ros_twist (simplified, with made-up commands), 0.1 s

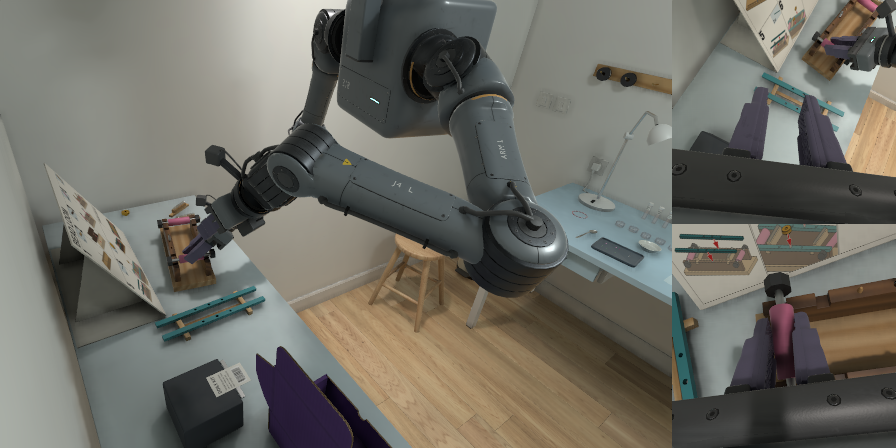R 461 -143 85, 74 0 -67, 0 -100 0, 20. L 446 150 349, 35 -61 -71, -86 -50 0, 30. Base. Camera 560 805 765, -42 -75 -52, -90 43 10

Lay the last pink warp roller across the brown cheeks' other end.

right_twist: {linear: {x: 0.000, y: 0.003, z: -0.040}, angular: {x: 0.00, y: 0.00, z: 0.00}}
right_gripper: {position: 0.000}
left_twist: {linear: {x: 0.000, y: 0.000, z: 0.000}, angular: {x: 0.00, y: 0.00, z: 0.00}}
left_gripper: {position: 0.030}
cmd_vel: {linear: {x: 0.000, y: 0.000}, angular: {z: 0.00}}
